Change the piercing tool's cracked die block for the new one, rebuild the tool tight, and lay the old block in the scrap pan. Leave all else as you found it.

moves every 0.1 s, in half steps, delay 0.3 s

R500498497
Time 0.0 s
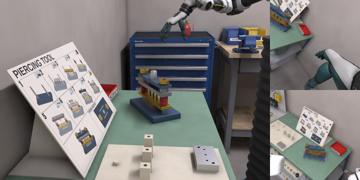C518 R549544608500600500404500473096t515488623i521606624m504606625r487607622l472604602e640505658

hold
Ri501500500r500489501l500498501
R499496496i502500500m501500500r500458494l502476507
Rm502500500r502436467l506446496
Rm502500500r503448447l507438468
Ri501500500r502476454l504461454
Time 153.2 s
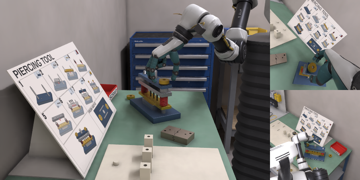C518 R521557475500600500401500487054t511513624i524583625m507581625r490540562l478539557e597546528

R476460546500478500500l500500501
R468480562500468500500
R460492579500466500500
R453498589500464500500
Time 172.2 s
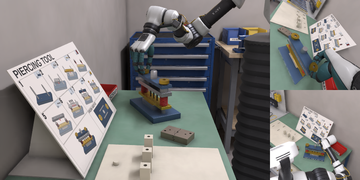C518 R506560511501600500431500428027t515526624i524568625m506567625r490540562l479540556e566538590

R503496500503592500500t510533487r500501498l500501498
R503496500503546500500t513533487r500501498l500501498
Rt517533487m499482493
hold
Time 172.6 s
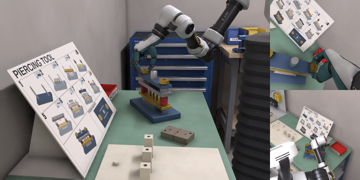C518 R506560510500600499400500496024t507527623i525565625m506567625r490540559l479540553e579551565

Rt519533487r499501499l500501499
Rt510518496i498492498m499491497r500501500
R503496500500504500500t499500500i500499500m499500500r500500501l500500501
Rt499498500i500502500m500502500r500499501l500499501
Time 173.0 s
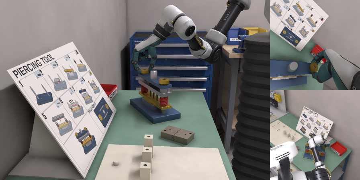C518 R506560510500600499400500507024t507527623i525565625m507567625r490541557l478541551e581551558

Rt499496500i500504500m500504500
Rt503490500i500511500m501510500r500500502l500500501
Rt507479500i499523500m500520500r500499503l501499504
R503484500t507484500i499517500m500514500r500500506l501499503
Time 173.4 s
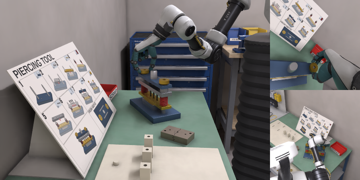C518 R506560510500600500400500508028t505524624i525567625m507569625r490541558l478541552e581551558

R504464499t506491500i499509500m499508500l501498503
R506456489501496501500r500500502l501498503
R510466473501490501500r500500502
R517482452500480500500i499500500r500500502l500500502
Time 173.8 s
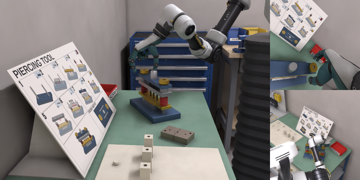C518 R506558510500600500400500509064t512507624i525587625m507586625r490540562l479540555e580551557

R523492432500472500500t501501501
R527496420500466500500r500500502l500501501
R530496414500464500500
R530496411500462500500l500500501
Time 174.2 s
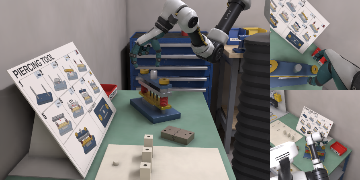C518 R508553503500600500400500498065t514507624i524586625m506586625r490540565l479538558e580549551

R530496411500462500500l500500501
R530498414499464501500
R530500417497464500500
R529508421497464500500
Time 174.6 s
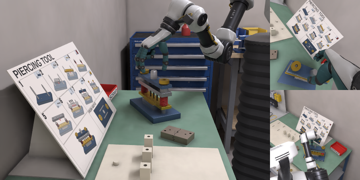C518 R514553485500600501404501472064t515508625i523586625m506586625r490540566l479539559e586547539

R526514427500464500500
R525528431500468500500
R525544428499472501500
R525560428499476501500
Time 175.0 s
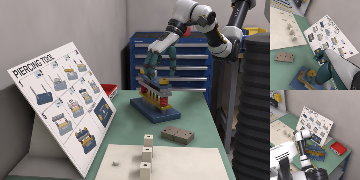C518 R520554467500600500415500448064t515508625i523586625m506586625r490540566l479539560e591544529

R525572434497476500500
R525584439497476500500
R522588442499476501500
R519578451500480500500
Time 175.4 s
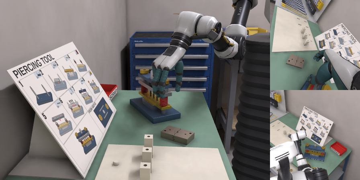C518 R524565452500600501427501432064t515508625i523586625m506586625r490540566l479539560e594542523

R514560461500484500500
R512538475499490501500
hold
hold
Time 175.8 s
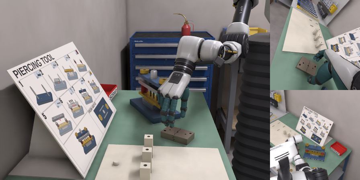C518 R528582441501600501439501421064t515508625i523586625m506586625r490540566l479539560e595539519

R501496501
hold
hold
R501508501500498500500
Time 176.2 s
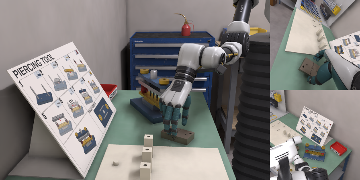C518 R529586439500600500442500419064t515508625i523586625m506586625r490540566l479539560e595538518

R501520501
R501524501499498499500
R501518501
R501510501
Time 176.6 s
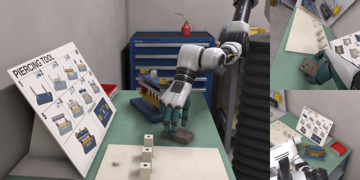C518 R529588439500600500442500418064t515508625i523586625m506586625r490540566l479539560e595538518

hold
hold
hold
hold
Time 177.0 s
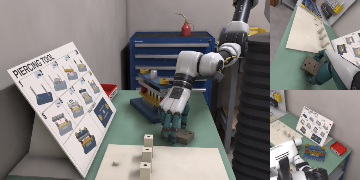C518 R528592439501600500443500418064t515508625i523586625m506586625r490540566l479539560e594538518

Rt500503500i500495500m500495500
hold
Ri500495500m500495500
Rt500503500i500495500m500495500
Rt500503500i500495500m500495500
Rt500503500i500495500m500495500
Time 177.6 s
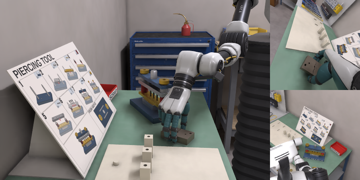C518 R528592439501600500443500418057t515510625i523582625m506582626r490540566l479539560e594538518

Rt500504500i501500500m500499500
Rt500504500i500501500
Rt500500499i500499500m500499500
Rt501512498i499491499m500492498r500500498l500500499
Rt502525495i499484498m500485496r500500497l501500497
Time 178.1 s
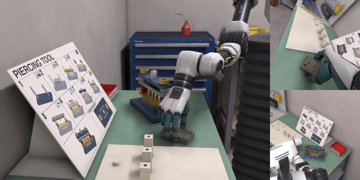C518 R528592439501600500443500418050t515514625i524579626m506579626r490540566l479539560e594538518

Rt503535491i498480496m499480494
Rm499482494r500500497l501501497
R504494501t503536490i498480496m499480494r500500497l501500497
R504484501
R501468501r500500497l500500498
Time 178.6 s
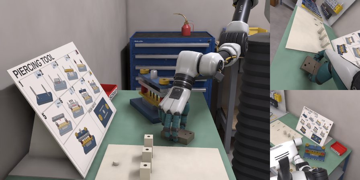C518 R528592438501600500443500418046t515516624i524577625m506577625r490540564l479539557e594538518

R494438503m500481494r500500497l500500498
R486416508499502501500
R463422528500506503500r499501498l500501498
R437444548501510501500
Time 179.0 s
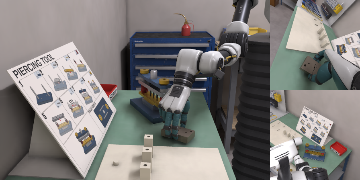C518 R528589439501600500443501418046t515515625i523576626m506576626r491540560l479539554e595538519

R419464560500512500500
R412474562500510500500m499482494r500501499l500501499
R413478566500510500500
R417478567500512500500
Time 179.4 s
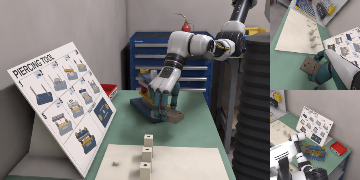C518 R519576446500600500439500421046t515515625i524576626m507576626r490540558l479540552e590537521

R427482577500512500500t502537489r500501499l500501499
R437486587501512501500
R447490594501512501500
R448490596500512500500r500502499
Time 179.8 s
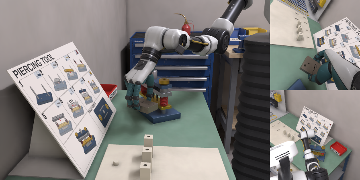C518 R500574460501600500432501426046t515515625i524576626m506576626r490541557l478541551e578535527

R450490597500512500500
R450492597500512500500
R450494597501510499500
R450492597500510500500
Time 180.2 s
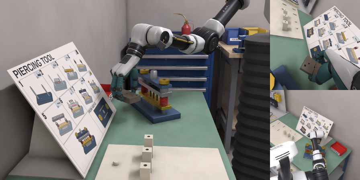C518 R488573479501600500426501433046t515515625i524576626m506576626r490543556l478542550e571536540

R450492597501512501500
R450490597501512501500
R451490596500512500500
R451492596500512500500
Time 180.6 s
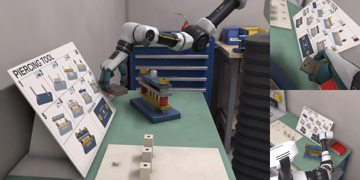C518 R476574500501600500421501439046t515515625i524576626m507576626r490543556l478542550e564536554

R453494594500512500500
R458498586501512501500
R471512562501508501500
R487526532
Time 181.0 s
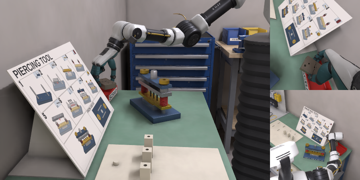C518 R465574520502600500416501446046t515515625i524576626m506576626r490543556l478542550e558532565

R498518513
hold
hold
hold
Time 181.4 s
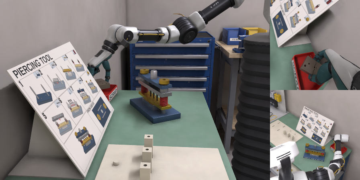C518 R459579531502600501414502450046t514515624i523576626m506576626r490543556l478542550e555528569

Rt504537490
hold
R504490501
R504488501
hold
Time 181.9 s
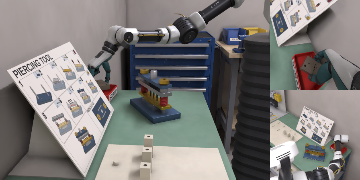C518 R459579531501600501414501450046t515515625i523576626m506576626r490543556l478542550e556529569

hold
hold
R504508501499500499500
R504524501497500497500
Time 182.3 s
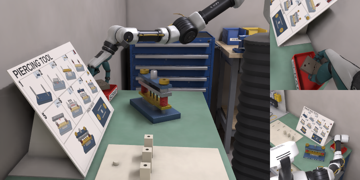C518 R459579531501600501414501450046t515515625i523576626m506576626r490543556l478542550e555528569

R504536501
R504534501
R506528500
R506516500
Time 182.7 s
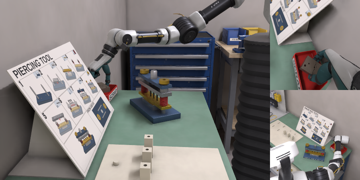C518 R459583532503600500414502450046t515515625i523576626m506576626r490543556l478542550e555528568

hold
R507494501
hold
hold
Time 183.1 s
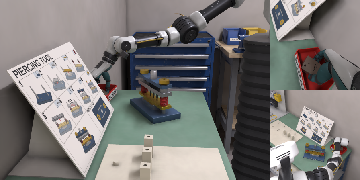C518 R459590532503600500414502450046t515515625i523576626m506576626r490543556l478542550e555527564

R506496500t502519497i499490499m499491498
Rt499500500i500500501m500499500
Rt500498500i500502500m500502500
R504492501t500496500i500504500m500504500
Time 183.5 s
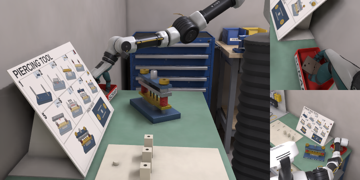C518 R459590532502600499414502450046t515515625i523576626m506576626r490543556l478542550e555527564

R504474501t500494499i500508499m500508499r500499502l500499501
R506450503t500496499m500508499r500496504l501498505
R508430503t500500499i500503499m500507499r500499505l500498504
R513422502t500502500i500499500m500501500r500499503l501498504
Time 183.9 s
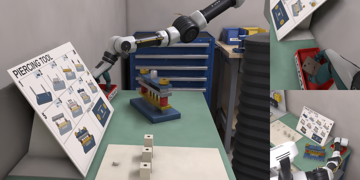C518 R459590531503600499414502450052t515511625i524579626m506578626r490543556l478542550e555527563

R530418499t500503500m500498500r499501504l500499504
R550420496m500497500
R558432493r500501503l500501503
R555446493r500500502l501500502
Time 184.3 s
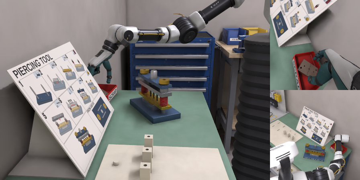C518 R460576532502600500414502450060t515510624i524583625m506585625r490541561l479539555e555528570

R538468496
R517486500r500499501
Rr500499501
R501498499
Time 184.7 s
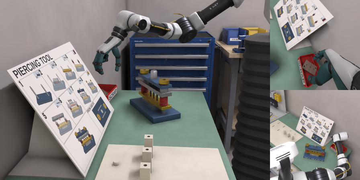C518 R470563530502600500414501450057t515511624i524583626m506583625r490542564l479539559e558530584

Rr500499501
hold
hold
hold
